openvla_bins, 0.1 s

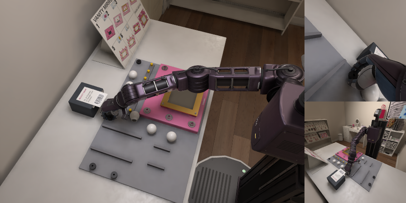R -184 69 1068, -4 58 82, -98 -17 8, 19, tips 13 24 104, 20 55 105, 5 55 105, -8 34 52, -17 33 48. Base. Camera 943, 4 -57 -82

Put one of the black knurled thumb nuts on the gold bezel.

128 128 128 128 128 128 14 128 128 128 128 128 128 128 128 128 128 128 128 128 128 127 128 128 128
